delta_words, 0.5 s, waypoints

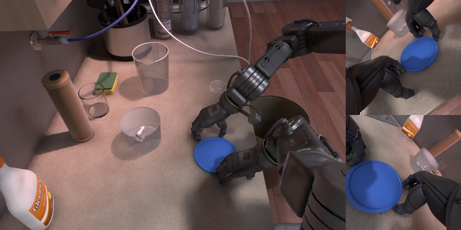R 69 584 467, 0 100 0, -100 0 -9, 50, tips 12 8 104, 17 71 105, 4 70 105, -10 71 102, -23 73 92. L 123 584 338, 0 100 0, 99 0 -12, 49, tips 13 -8 105, 17 -68 105, 3 -71 105, -10 -71 102, -23 -73 92. Camera 1506, -5 72 69, 100 7 0

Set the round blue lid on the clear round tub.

R left 38 up 66 away 11 tipaway 0 close 1t503501500i501499500m499500499r500501500l500500500 L left 39 up 67 away 13 tipaway 0 open 2t500500499i503495500m500500500r500500500l500500500
